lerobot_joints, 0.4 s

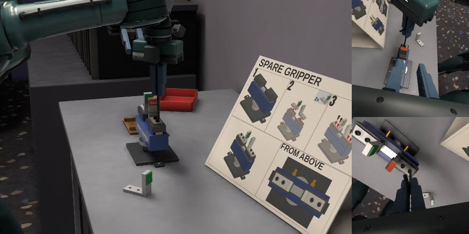R joints 101 11 -100 87 -79 83 -157, 455 12 191, 0 0 -100, 78 -63 0, 5. L joints 105 67 -108 105 -35 57 -71, 435 173 264, 0 -81 -58, -100 1 0, 26. Torso joints 406. Base. Camera 144 -1207 541, 27 91 -31, 96 -28 0
{"right_j1.pos": 100.6, "right_j2.pos": 11.1, "right_j3.pos": -100.2, "right_j4.pos": 86.6, "right_j5.pos": -79.1, "right_j6.pos": 82.5, "right_j7.pos": -157.4, "right_grip.pos": 4, "left_j1.pos": 105.0, "left_j2.pos": 67.1, "left_j3.pos": -107.8, "left_j4.pos": 105.4, "left_j5.pos": -34.7, "left_j6.pos": 57.2, "left_j7.pos": -71.4, "left_grip.pos": 23, "t1.pos": 406.0, "forward.pos": 0.0, "left.pos": 0.0, "turn_left.pos": 0.0}

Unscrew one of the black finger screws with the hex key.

{"right_j1.pos": 101.6, "right_j2.pos": 11.2, "right_j3.pos": -100.3, "right_j4.pos": 86.6, "right_j5.pos": -78.1, "right_j6.pos": 82.8, "right_j7.pos": -144.8, "right_grip.pos": 0, "left_j1.pos": 105.0, "left_j2.pos": 67.1, "left_j3.pos": -107.8, "left_j4.pos": 105.3, "left_j5.pos": -34.7, "left_j6.pos": 57.2, "left_j7.pos": -71.4, "left_grip.pos": 23, "t1.pos": 406.0, "forward.pos": 0.0, "left.pos": 0.0, "turn_left.pos": 0.0}
